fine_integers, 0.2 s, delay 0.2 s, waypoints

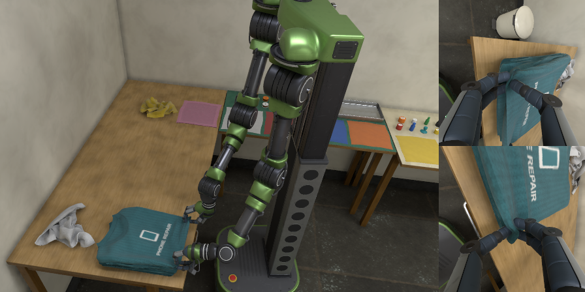R 395 161 829, 63 -8 -78, 73 -27 62, 2, tips 0 -8 142, 12 10 145, -12 12 145. L 431 376 828, 62 -11 -78, 76 -15 63, 0, tips 0 5 141, 12 -11 146, -12 -12 145. Base. Camera 352 1137 2113, -6 -76 -65, -100 4 5
39450,16092,82860,20896,15336,6705,162,0,-794,14154,1151,1000,14483,-1152,1156,14480,43130,37556,82850,19720,16337,5894,0,0,512,14058,1151,-1130,14569,-1151,-1215,14525,0,0,0

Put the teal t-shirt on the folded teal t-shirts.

39218,16016,82999,20894,15343,6690,0,0,356,13704,1151,0,14083,-1152,106,14080,42920,37598,83035,19774,16369,5858,0,0,-437,13612,1152,173,13970,-1151,-16,14027,70,-1,0
